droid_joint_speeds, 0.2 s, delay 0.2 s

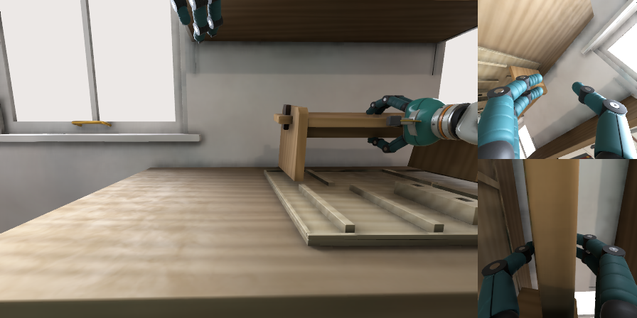R joints 42 64 -7 109 1 -26 60, 687 -336 154, 99 16 2, -2 2 100, 51, tips 0 -41 145, 12 27 146, -12 27 145. L joints 144 65 -73 124 -104 90 127, 519 68 303, 76 -8 -64, 55 60 58, 46, tips 0 32 146, 12 -31 147, -12 -31 146. Torso joints 356. Base. Head 0 8. Camera 185 -1 137, 99 0 -14, 0 -100 0

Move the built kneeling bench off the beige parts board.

[0.01, 0.20, -0.15, 0.07, 0.24, 0.42, -0.02, 0.72, 0.000, 0.000, 0.000, 0.000, 0.000, 0.000, 0.000, 0.000, 0.000, 0.00, 0.00, 0.00, 0.00, 0.00, 0.00, 0.00, 0.63, 0.000, 0.000, 0.000, 0.000, 0.000, 0.000, 0.000, 0.000, 0.000, 0.000, 0.000, 0.000, 0.00, 0.00, 0.00]
